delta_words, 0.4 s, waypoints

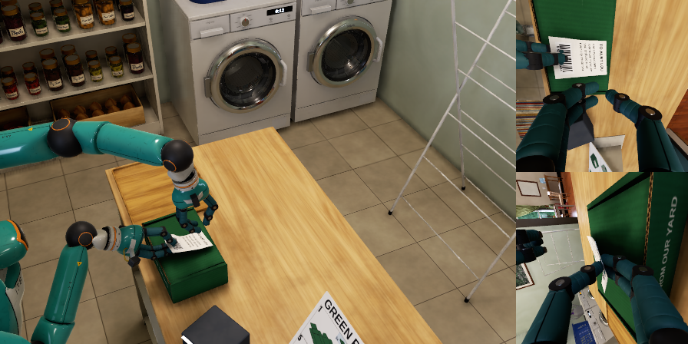R -226 1082 968, 81 48 33, -44 88 -17, 0, tips 0 -6 145, 12 5 146, -12 10 149. L -141 1000 964, 15 99 7, 88 -17 44, 9, tips 0 14 146, 12 -12 146, -12 -13 147. Base. Camera 2044, 0 65 76, 100 0 0

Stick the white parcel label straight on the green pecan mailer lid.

R left 2 up 6 near 1 tipaway 10 cw 4 tipright 5t500503499i500496498m500495499 L right 0 open 1t500500500i500500500m500500499 B500500500
